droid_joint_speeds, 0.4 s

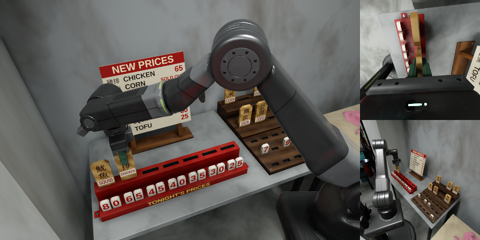R joints -81 53 55 0 72 -30, 223 624 134, -1 0 -100, 93 36 -1, 11. Torso joints 490. Base. Camera -294 399 685, 79 5 -61, 3 -100 -5

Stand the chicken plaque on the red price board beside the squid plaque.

[0.00, 0.03, 0.02, 0.00, -0.05, 0.00, 1.00, 0.000, 0.000, 0.000, 0.000]
